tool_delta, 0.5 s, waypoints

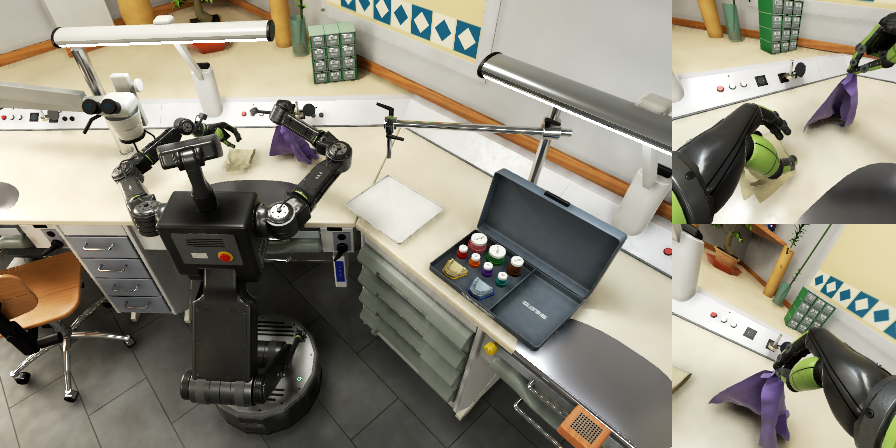R -290 1018 1626, -12 90 42, 12 -41 90, 0, tips 15 44 123, 23 49 125, 5 50 124, -10 43 56, -22 42 51. L -499 1096 1591, 65 74 -17, -31 5 -95, 33, tips 15 -23 124, 24 -71 125, 6 -71 125, -10 -40 66, -22 -39 59. Base. Camera 1235, -4 71 70, 100 6 0

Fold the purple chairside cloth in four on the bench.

R520494452491508494500t504529484i495484492m500486491r500500501l500500500 L516519507497517498500t500500500i500500500m500501500r500500500l501500499 B500500500
